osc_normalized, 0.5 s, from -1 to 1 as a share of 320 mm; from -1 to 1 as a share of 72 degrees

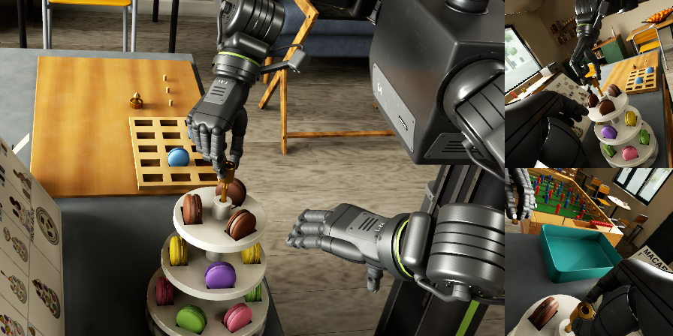R 437 189 288, -16 18 -97, 71 70 2, 8, tips 13 24 104, 13 51 106, 5 37 56, -8 34 50, -18 34 46. L 336 376 298, -3 -36 -93, -66 71 -25, 81, tips 13 10 103, 18 -89 104, 3 -90 105, -11 -90 102, -24 -88 86. Base. Camera 616 906 804, -24 -79 -57, -97 19 14

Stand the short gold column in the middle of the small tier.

[0.000, 0.000, -0.041, 0.000, 0.000, 0.000, 1.00, 0.000, 0.000, 0.000, 0.000, 0.000, 0.000, 0.000, 0.000, 0.000, 0.000, 0.000, 0.000, 0.000, 0.000, 0.000, 0.000, 0.000, 0.000, 0.000, 0.000, 0.000, -1.00, 0.000, 0.000, 0.000, 0.000, 0.000, 0.000, 0.000, 0.000, 0.000, 0.000, 0.000, 0.000, 0.000, 0.000, 0.000, 0.000, 0.000, 0.000]
